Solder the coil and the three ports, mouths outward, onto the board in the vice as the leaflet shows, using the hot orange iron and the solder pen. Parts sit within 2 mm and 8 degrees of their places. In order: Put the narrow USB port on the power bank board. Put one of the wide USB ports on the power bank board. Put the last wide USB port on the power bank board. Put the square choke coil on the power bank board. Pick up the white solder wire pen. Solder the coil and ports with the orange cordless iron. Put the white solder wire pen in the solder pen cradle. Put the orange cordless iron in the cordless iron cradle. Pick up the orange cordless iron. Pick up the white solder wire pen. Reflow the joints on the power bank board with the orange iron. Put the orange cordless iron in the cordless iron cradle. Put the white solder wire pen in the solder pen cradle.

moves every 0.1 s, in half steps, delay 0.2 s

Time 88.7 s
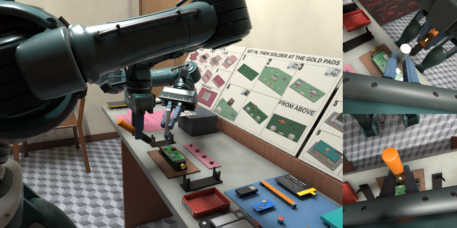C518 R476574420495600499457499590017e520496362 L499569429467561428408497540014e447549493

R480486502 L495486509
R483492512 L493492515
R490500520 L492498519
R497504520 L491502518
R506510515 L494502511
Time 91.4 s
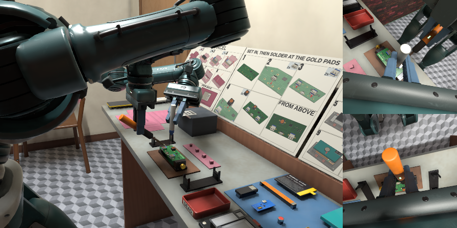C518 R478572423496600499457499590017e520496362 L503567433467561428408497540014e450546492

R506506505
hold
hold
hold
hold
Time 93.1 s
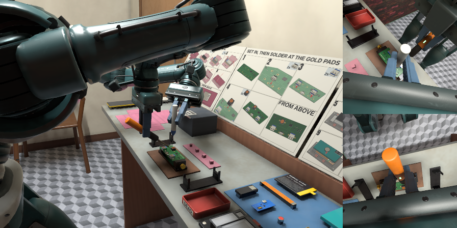C518 R481574424496600499457499590017e520497362 L503567433467561428408497540014e450546491

hold
hold
R498498499 L500498500
R492490494 L501492498
R484484488 L502484497
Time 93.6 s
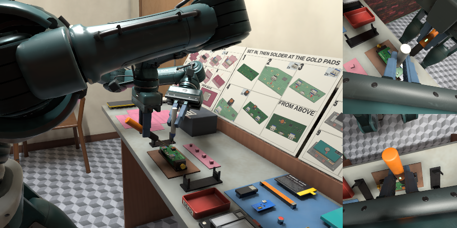C518 R481574424496600499457499590017e520497362 L503569433467561428408497540014e450547491

R488484483 L505486491
R498490480 L507492485498500499500
R506498482499500502500 L509500482
R514504485 L508502483
R516512495 L505502491
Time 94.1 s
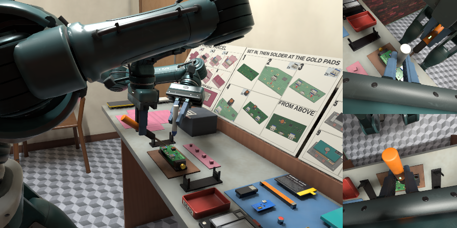C518 R479571420496600499457499590017e520495360 L504567430467560427408498540014e451546490

R518516503
R514512505
R508506503 L500502500
hold
hold
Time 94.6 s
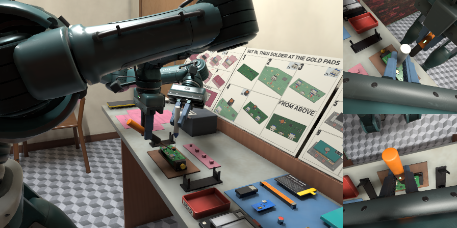C518 R483574420495600499457499590017e521497358 L505567429467560427408498539014e452546489

hold
hold
R500500503
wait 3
L500508500
L500514500
hold
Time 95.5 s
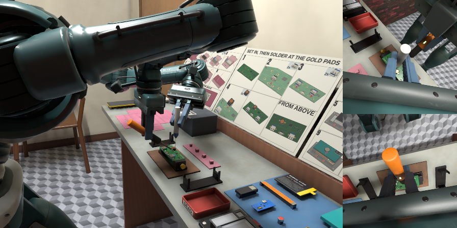C518 R483574420495600499457499590017e521497358 L505567429467560427408498539014e452546489

L500504500
hold
hold
hold
R495494496 L499482502
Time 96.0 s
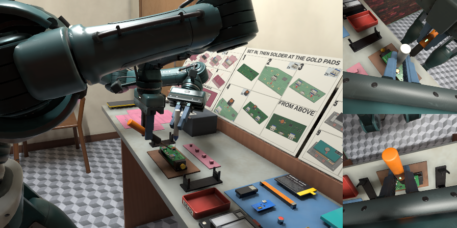C518 R483574420495600499457499590017e521497358 L505569429467560427408498540014e452547489

R491486493 L497468508502502497500
R494474488502500497500 L486474525518510483500
R506468482502500494500 L474490543532516469500
R527484468505500491500 L468502554538520461500
R546504454507500485500e507484445 L469512557542522459500
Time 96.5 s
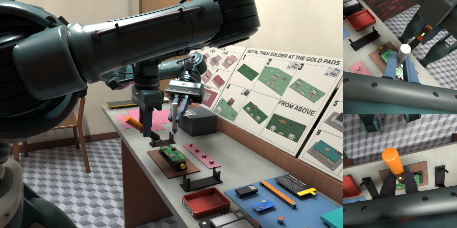C518 R482570418497600500457499590017e521495357 L503565432470569435410502544014e451544491

R554516446508500481500e508488438 L472520552545522459500
R557518446509500479500e506490434 L476524547544522456500
R561520451510500477500 L481526544543524457500
R564522456510500475500 L487528540543524457500
R569528463512500471500 L492530537543522457500
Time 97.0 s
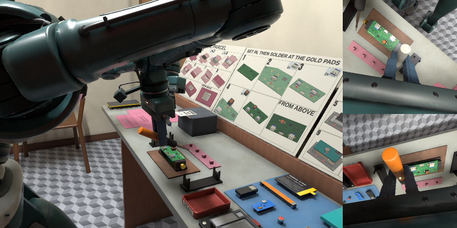C518 R496572406513599507457499590017e523491342 L496569446494596473425514564014e441538502

R572530470515500468500 L496534535543522457500
R575530482514500465500 L503536532543522457500
R575532495515500464500 L508536532544522456500
R565530505514500465500 L514534531541520456500
R551526506512500471500 L514532528537518463500
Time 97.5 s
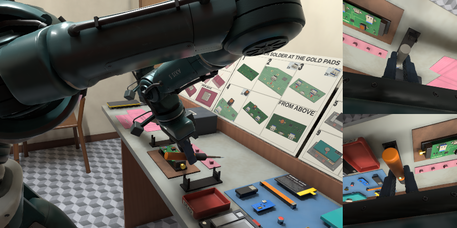C518 R515580399540590520456499590017e524495329 L494578456531594511445508583014e431537507

R529522508508500483500 L509530517525514474500
R512520504 L504530508514508485500
R503512500 L502520504
L502506501501500498500
hold
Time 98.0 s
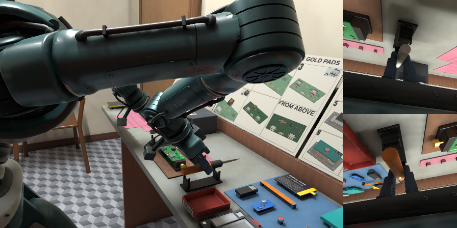C518 R524587400554580527456499590017e526503329 L496587461555579527458499591014e424542508

L500500500
R500502500 L500502500
R500506500 L501506498
R500510500 L502512497
R500514500 L501514498
R500514500e501504508 L498512499
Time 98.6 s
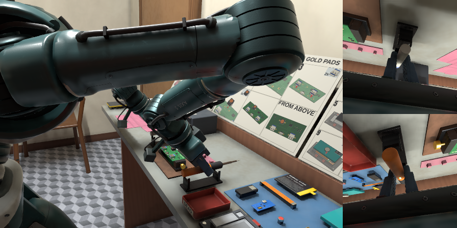C518 R524588400554580527456499590017e526504329 L497588461556579527458499591014e424542508

R500510500 L500510500
R500508500 L500508500
R500506500 L500504500
hold
hold
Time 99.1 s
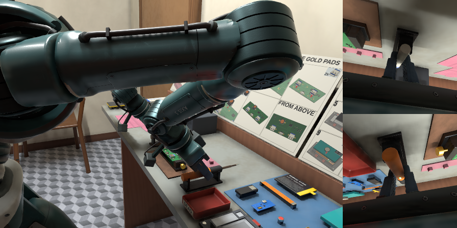C518 R524590400554580527457499590017e527505331 L497591461556578527458499591014e424544507

R500502500500500500515 L500502500500500500516
hold
hold
hold
L500500500
hold
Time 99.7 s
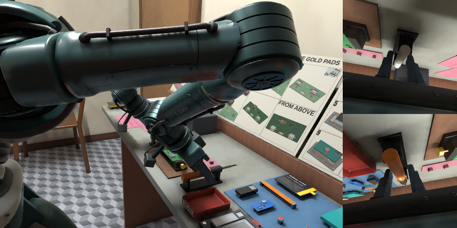C518 R524591400554580526457499590032e527505331 L497591461556578527458499591030e424544507

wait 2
R500490500 L500490500
R500474500 L500474500
R496456499498500503500 L496456499498500506500
R490440497495500514500 L490438497493500515500
R478436493488502529500e485450468 L478436493487498530500
R463438489479502547500e485462468 L465438486479498547500
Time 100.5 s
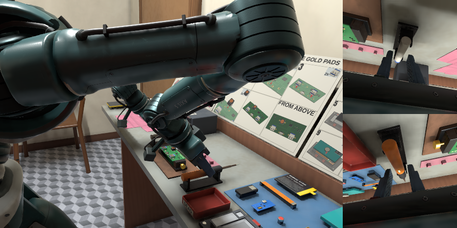C518 R524586400553581526456500590032e526502329 L496586460555579527458499591030e425541508

R453444489474500556500e488470480 L458444483474500556500
R450442489474500556500e492476491 L455444483473500558500
R456452491478500548500e496486499 L461452485478500548500e524456498
R468464493485500536500e498494503 L474464488485500536500e517452501
R481480495491498521500 L485480493490500523500e510468500
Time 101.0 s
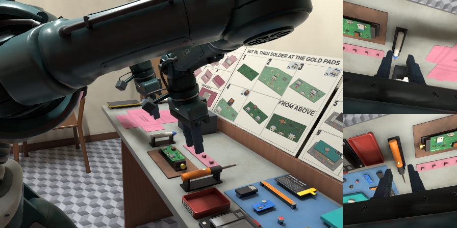C518 R514569397518598508457500590032e522491323 L487570457518598510457499590030e431531509

Le502488501
R500500500498500503500 L498498499
L500500500
hold
R503504500502500497500 L503504502502500497500
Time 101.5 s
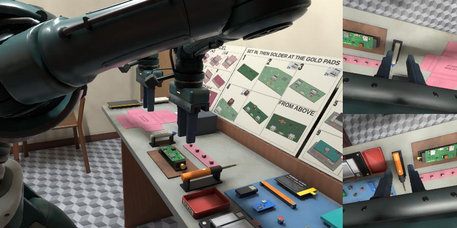C518 R510564396500600500457500590032e522490323 L483564455500600501458499591030e434524509

R509510502506502489500 L508510503505500491500
R518522503509502479500 L516520505509500479500
R526532505513500470500 L525530510515500468500
R534540509517498462500 L531538512519500459500
R541544509520500455500 L536542513521500453500
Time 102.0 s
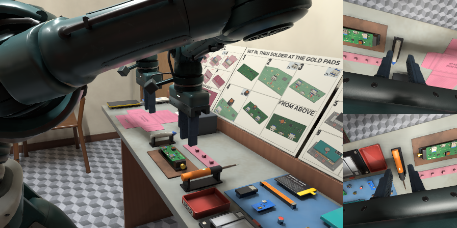C518 R512566396507600504457500590032e522491323 L485566456508600505458499591030e433525509

R541544509521500453500 L536542513520502452500
R537538508520500458500 L533536513520502455500
R528530506517500465500 L527530508515500464500
R519520505511500476500 L519524505510500475500
R512512504507498485500 L510514503505500486500
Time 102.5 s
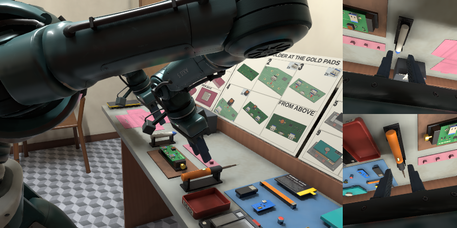C518 R522577399543588521457500590032e524496325 L494577459546586522458499591030e428532510

L502506501
hold
hold
hold
R500512500500500500494 L502514501500500500494
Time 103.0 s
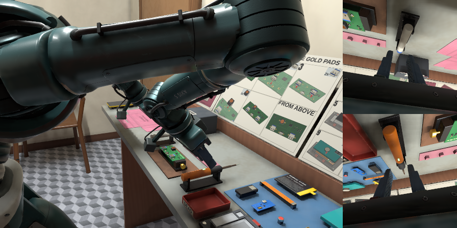C518 R524581399554580526456500590032e525501326 L497581460556579527458499591030e427535509

R499526502 L500528503
R499534502e505518514 L500534503
R500534500e504518511 L500534500
R500530500e504520508 L500530500
R500524500e504516505 L500526500
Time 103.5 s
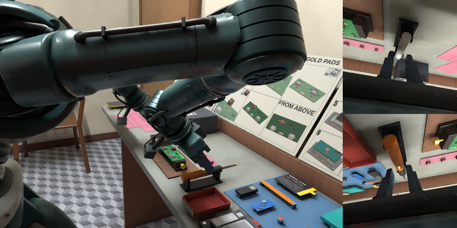C518 R524586400554580526456500590026e526503328 L497586461556579527458499591024e426537509

R500514500e502508504 L500516500
hold
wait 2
R500498500500500500473 L500500500500500500476
hold
hold
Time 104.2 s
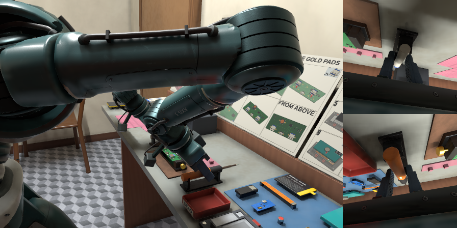C518 R524590400554580527456499590026e527507329 L497591461556579527458499591024e426540508

hold
hold
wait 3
R501496498 L500490500
R501486498 L498474499
R496474495499496502500 L495462494491496508500
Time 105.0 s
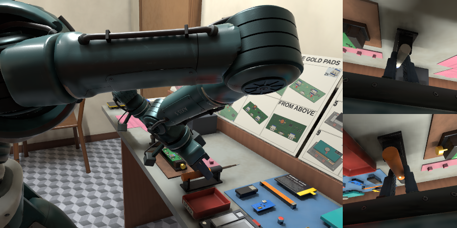C518 R524590400554580527456499590018e527507329 L497591461556579527458499591014e426540508

R487466485492488507500 L489456481476488524500
R477466474486480512500e487464462 L485456471466482537500
R469470466479472517500e484472445 L485460463460478542500
R464472465477466520500e483470444 L488462460456478544500
R463470469477466520500 L492462458456478544500
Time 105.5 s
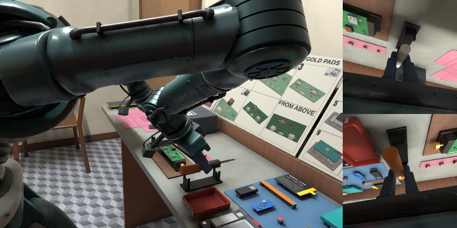C518 R522584397548584526449502586018e525500324 L495581457541589518450506587014e429534509

R461470475476466522500 L497464455456478544500
R462474483476466522500 L502466451457478545500
R462474493476464522500 L510468447456478544500
R462472501476464522500 L517472442456478544500
R459472511474464520500 L522476436456476544500
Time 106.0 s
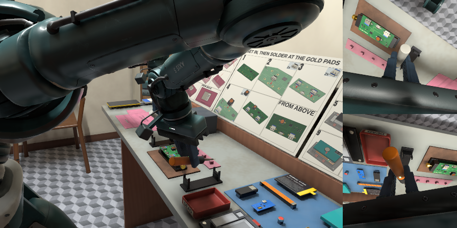C518 R512576389524595518424507564017e520491314 L493571445501598482429514569014e439533505

R458474521475464519500 L528480428457476543500
R459480527478468518500 L533484425458478541500
R464484527481472518500 L534488423459480539500
R472494524485480513500 L530496435467482533500
R485508513492488507500e503502532 L520510458478488521500
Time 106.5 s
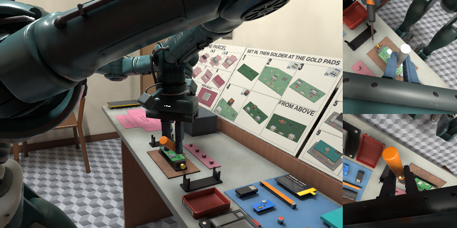C518 R501569392503600499406503535017e521485326 L500565427473577442412505548014e451539494

R494514505e501502516 L510514480490494510500
L503508492
R500502500
hold
hold
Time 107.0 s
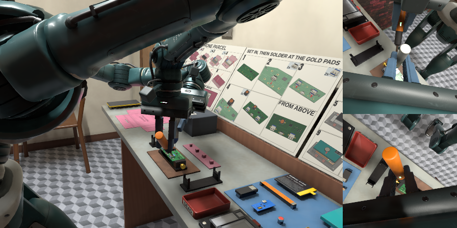C518 R497570395498600492403499525017e521486334 L505566417467560427408497539014e455544487

R502506504 L502502501
R504512508 L502504501
R504512508 L500506500
R502508507
R502506507
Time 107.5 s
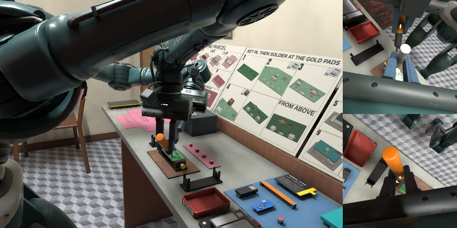C518 R497572396498600492403500525017e522487335 L505567417467560427408497539014e455544487

R501504506
hold
hold
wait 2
R500498503
hold
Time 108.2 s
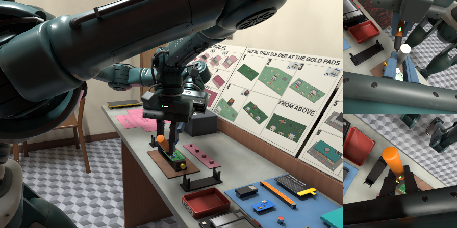C518 R498573397498600493403499525017e522488336 L505567417467560427408497539014e455545487

R500500500499498502500
hold
R500500500500500500500
hold
hold
L501508498
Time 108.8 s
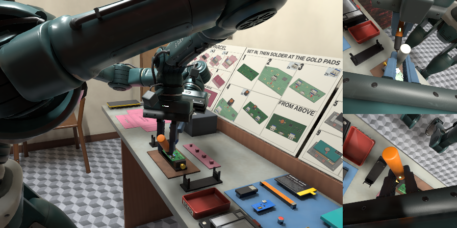C518 R498573398497600492403499525017e522488337 L505567417467560427408497539014e455545487

L501516498
hold
L500504500
hold
R498498499 L500500500
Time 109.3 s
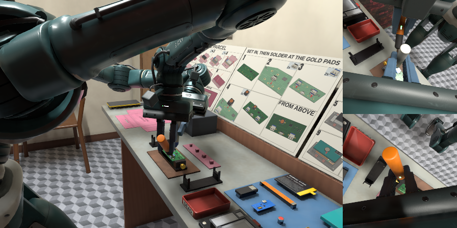C518 R498573398497600492403499525017e522488337 L505569417467560427408497539014e455546487

R496490492 L499492502
R493484489 L498486506
R489486501 L492486517
R484492521 L486492527
R480496535 L482496539
R480498542 L480500542
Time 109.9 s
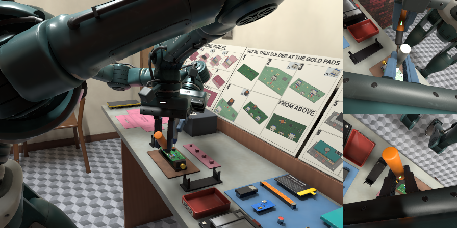C518 R496570397497600492403499524017e522486336 L504567419467560427408497539014e454545488

R480502542e493494548 L481502541
R485504539e494498544 L484504533
R494510531 L491502518
R501514521 L496498505
R504512511 L500498500
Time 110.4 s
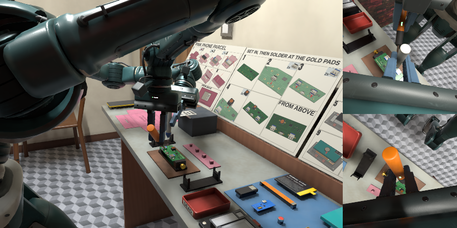C518 R491571408497600492403499524017e520486348 L499567429467560427408497539014e448545494

R504506505
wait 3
R500498500
hold
hold
R500498500
hold
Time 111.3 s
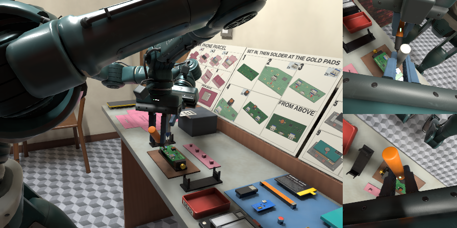C518 R492573410497600492403499524017e520488351 L499567430467560427408497539014e447544494

hold
L500508500
L500516500
L498512499
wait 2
R498498499
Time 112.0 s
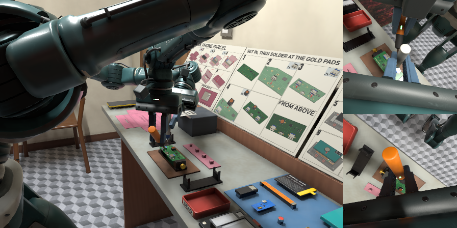C518 R492573410497600492403499524017e520488351 L499569429467560427408497539014e447545494

R497490490 L502498501
R495484484500504500500 L502494501
R482484494500520500500 L500486500500502500500
R470490512499538502500 L500484503499504502500
R464492527499550502500e485484532 L501488506498508503500
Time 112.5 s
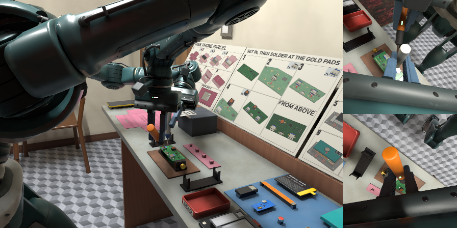C518 R491570408497600492404499528017e520487349 L499568430467560427408497539014e447545494

R461492533500558503500e483482535 L501492506499514504500
R462494536499562504500e482486537 L499494507499518504500
R464496540499562504500 L501496508498520506500e526484482
R469496547500562503500 L501498508498522509500
R473496548499562502500 L501498508499524507500e534470479
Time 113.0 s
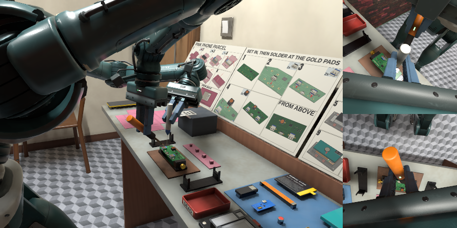C518 R481569416491599494430498571017e517483356 L499566431457558431413495550014e451543492

R478498548499562502500 L499500507499524507500e533466480
R482500552500562503500 L501500508499520507500e529470479
R489500550500558503500 L502502507499518504500
R493502545500552503500 L501502506499516504500e523478480
R495502539500546503500 L500504503499514504500e521472483
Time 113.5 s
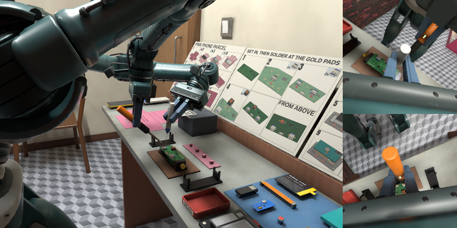C518 R474568429487599499480499598017e511480367 L500565433440553440426490566014e460536486

R499500534500540500500 L500504503500510503500e520468488
R501500528500532500500 L500504503500508503500
R500500520500524500500 L502504504e508484493
R500500510 L500502503500502500500
R500500503502504501500 L500500500500502500500
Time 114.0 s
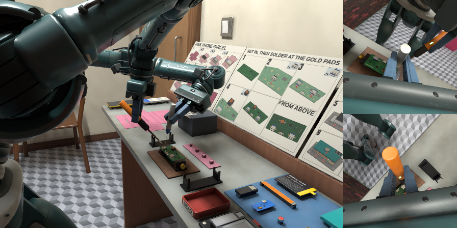C518 R473569438487599503518499598017e506480374 L500566434432551447434488574014e465530482

hold
R500500500500500500500
R500500500
hold
R502506497
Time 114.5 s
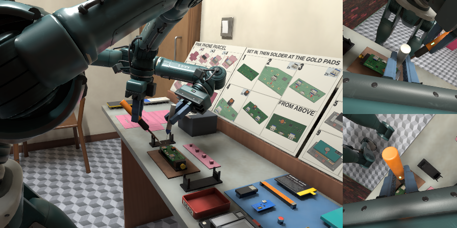C518 R473569439486599504522499598017e506480375 L500566434432551448434488574014e465529481

R506512495 L500502497e500496500
R508512496 Le503490500
R507508498
R506506499
R504504498
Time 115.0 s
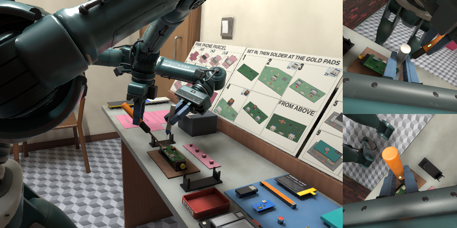C518 R474571439486599504521499598017e506481374 L500567434432551448434488575014e466528481

hold
L500502500
hold
hold
L497508500
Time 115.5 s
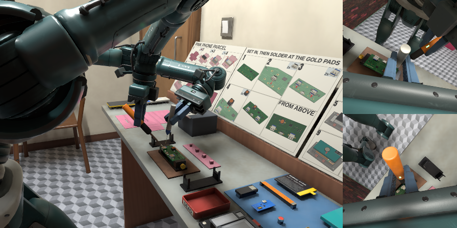C518 R475572438486599504521499598017e507481374 L500567434432551448434488574014e466528481

L497514500
L499510502
hold
L500500500
hold
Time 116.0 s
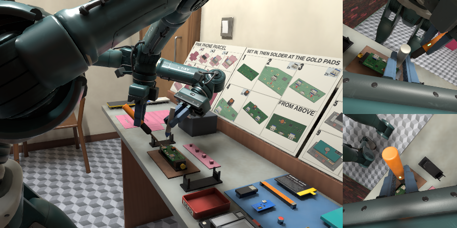C518 R475572438486599504521499598017e507481374 L500569434432551448434488574014e465529481

hold
R493490502 L502484501
R490480500 L502468501
R505476481501496493500 L502474501
R526480460501490488500
R545494442502486484500e504464452 L500500500
R555510429502484478500 L498500503502502497500e495490506
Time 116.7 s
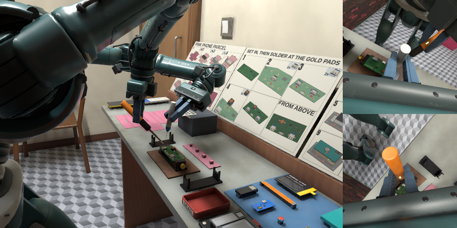C518 R475568436490599504519498598017e506478373 L500564435432551448434488574014e465527482

R559518424501482476500 L488498519512504479500e480466535
R563518425502480474500 L479496534523508460500e457450563
R566520427502478471500 L474502546529510449500e443450570
R568524431502476468500 L476508547531512443500e439450566
R573528438501474466500e504490475 L479516544531514443500
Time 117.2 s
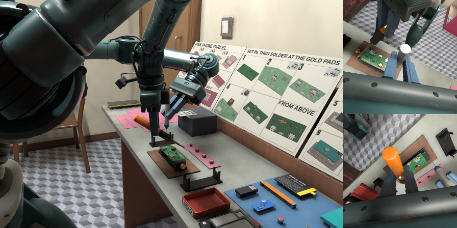C518 R491571417509599507501493600017e507469359 L497564439442569458435492576014e461521488

R576530445503472464500e530518468 L482520539533514445500
R582534452502470461500e553550455 L487526536533512445500
R584534464503470460500e560572445 L493528532533512445500
R580530476503470460500e556578444 L498532532533512445500
R568526484503474464500e544576450 L504536528533512445500
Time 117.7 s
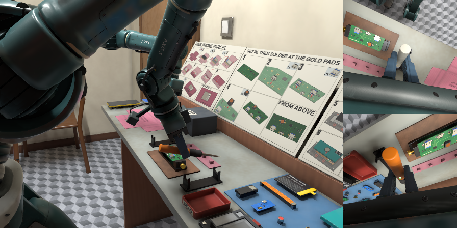C518 R512579402538591517473494596017e512471349 L492570450484598489443500582014e445510503

R545526492501484476500e534568463 L509538527533512445500
R522526497501492488500e524558476 L515538527531514443500e476528514
R507516501501498496500e513532490 L519536525529512446500
L521536522528510451500
L515534514520508465500
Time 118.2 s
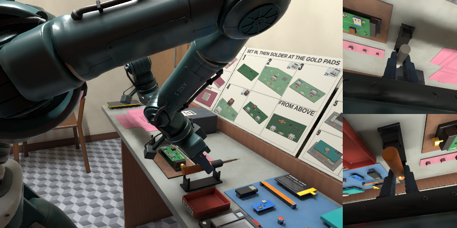C518 R524586400553580527456499590017e523490338 L494580458536592518453501589014e435511509

L508532506510506480500
L505518504
L502506501501500498500
hold
hold
